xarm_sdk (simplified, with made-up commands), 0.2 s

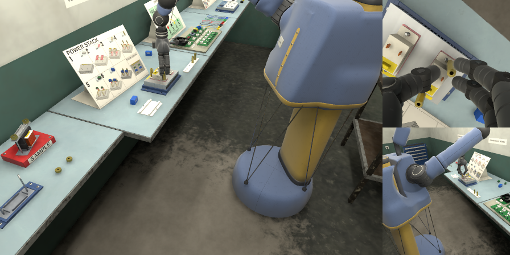R 744 -97 929, -1 0 -100, -11 99 0, 17, tips 0 -20 176, 15 20 178, -15 20 179. Base. Camera 752 1184 1579, -10 -77 -63, -99 11 3
arm.set_servo_cartesian([743.6, -96.7, 928.8, 179.8, -0.4, -173.7])
arm.set_gripper_position(97)
arm.move_thumb(0.0, -20.0, 176.4)
arm.move_index(15.2, 19.8, 178.1)
arm.move_middle(-15.2, 19.8, 178.7)
base.move(0.0, 0.0, 0.0)

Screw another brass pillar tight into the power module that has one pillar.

arm.set_servo_cartesian([743.5, -95.8, 929.5, 180.1, -0.1, -149.1])
arm.move_thumb(0.0, -20.2, 176.1)
arm.move_index(15.2, 19.6, 178.0)
arm.move_middle(-15.2, 19.2, 178.2)
base.move(0.1, -0.1, 0.0)
